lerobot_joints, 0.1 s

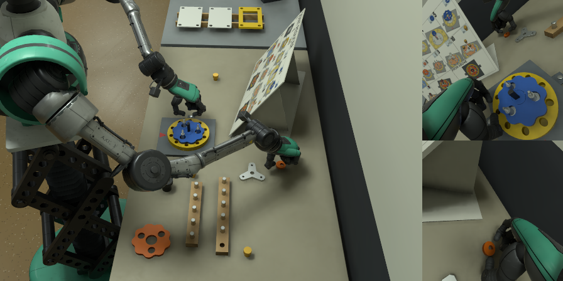R joints 41 31 -41 66 42 -49 7, 613 -236 16, -1 -1 -100, 97 23 -1, 21, tips 16 22 107, 17 72 108, 6 44 74, -10 41 66, -22 39 59. L joints 74 36 -108 116 24 -61 83, 396 17 50, 1 0 -100, -94 34 -1, 11, tips 17 -28 106, 18 -66 108, 6 -44 74, -10 -40 66, -21 -39 59. Torso joints 362. Base. Camera 141 -1041 1051, 21 67 -72, 95 -30 0
{"right_j1.pos": 40.8, "right_j2.pos": 30.8, "right_j3.pos": -41.4, "right_j4.pos": 65.9, "right_j5.pos": 41.8, "right_j6.pos": -49.1, "right_j7.pos": 6.5, "right_grip.pos": 22, "right_thumb_x.pos": 16.5, "right_thumb_y.pos": 21.7, "right_thumb_z.pos": 106.7, "right_index_x.pos": 17.1, "right_index_y.pos": 71.7, "right_index_z.pos": 108.1, "right_middle_x.pos": 6.3, "right_middle_y.pos": 43.6, "right_middle_z.pos": 74.0, "right_ring_x.pos": -9.7, "right_ring_y.pos": 40.7, "right_ring_z.pos": 66.2, "right_little_x.pos": -21.6, "right_little_y.pos": 39.4, "right_little_z.pos": 59.4, "left_j1.pos": 73.7, "left_j2.pos": 36.4, "left_j3.pos": -108.1, "left_j4.pos": 115.8, "left_j5.pos": 23.9, "left_j6.pos": -61.2, "left_j7.pos": 82.7, "left_grip.pos": 12, "left_thumb_x.pos": 17.1, "left_thumb_y.pos": -28.4, "left_thumb_z.pos": 106.0, "left_index_x.pos": 17.5, "left_index_y.pos": -65.6, "left_index_z.pos": 107.7, "left_middle_x.pos": 6.1, "left_middle_y.pos": -43.5, "left_middle_z.pos": 74.1, "left_ring_x.pos": -9.9, "left_ring_y.pos": -40.3, "left_ring_z.pos": 65.8, "left_little_x.pos": -20.9, "left_little_y.pos": -39.5, "left_little_z.pos": 59.2, "t1.pos": 362.2, "forward.pos": 0.0, "left.pos": 0.0, "turn_left.pos": 0.0}

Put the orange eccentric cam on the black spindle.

{"right_j1.pos": 41.6, "right_j2.pos": 28.7, "right_j3.pos": -41.7, "right_j4.pos": 61.3, "right_j5.pos": 41.8, "right_j6.pos": -46.9, "right_j7.pos": 5.1, "right_grip.pos": 22, "right_thumb_x.pos": 16.5, "right_thumb_y.pos": 21.6, "right_thumb_z.pos": 106.7, "right_index_x.pos": 17.1, "right_index_y.pos": 71.8, "right_index_z.pos": 108.0, "right_middle_x.pos": 6.3, "right_middle_y.pos": 43.6, "right_middle_z.pos": 74.2, "right_ring_x.pos": -9.7, "right_ring_y.pos": 40.7, "right_ring_z.pos": 66.3, "right_little_x.pos": -21.4, "right_little_y.pos": 39.4, "right_little_z.pos": 59.5, "left_j1.pos": 73.7, "left_j2.pos": 36.4, "left_j3.pos": -108.1, "left_j4.pos": 115.8, "left_j5.pos": 23.9, "left_j6.pos": -61.2, "left_j7.pos": 82.7, "left_grip.pos": 12, "left_thumb_x.pos": 18.0, "left_thumb_y.pos": -28.3, "left_thumb_z.pos": 106.3, "left_index_x.pos": 17.5, "left_index_y.pos": -65.8, "left_index_z.pos": 107.5, "left_middle_x.pos": 6.1, "left_middle_y.pos": -43.7, "left_middle_z.pos": 73.6, "left_ring_x.pos": -9.9, "left_ring_y.pos": -40.3, "left_ring_z.pos": 65.6, "left_little_x.pos": -21.1, "left_little_y.pos": -39.1, "left_little_z.pos": 59.2, "t1.pos": 362.1, "forward.pos": 0.0, "left.pos": 0.0, "turn_left.pos": 0.0}
